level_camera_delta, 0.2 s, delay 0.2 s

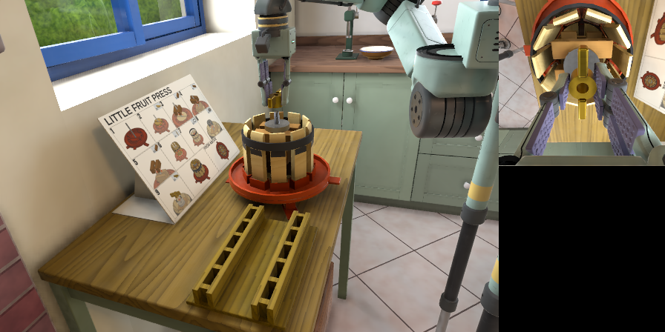R 45 235 802, 0 100 0, -93 0 37, 29. Base. Camera 1259, -3 46 89, 100 7 0

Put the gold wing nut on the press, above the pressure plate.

R501515499499500501472
